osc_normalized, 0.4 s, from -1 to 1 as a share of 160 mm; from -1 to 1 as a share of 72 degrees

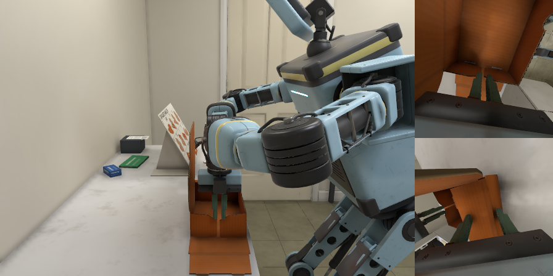R 414 -43 843, 4 57 -82, -1 -82 -57, 55. L 413 189 833, 0 0 -100, -100 2 0, 10. Base. Camera 446 951 1223, 0 -97 -23, -100 0 -1

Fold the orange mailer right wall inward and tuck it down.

[0.011, 0.088, -0.106, -0.228, -0.111, -0.053, 0.01, -0.003, -0.001, -0.015, 0.000, 0.000, 0.000, 0.82, 0.000, 0.000, 0.000]
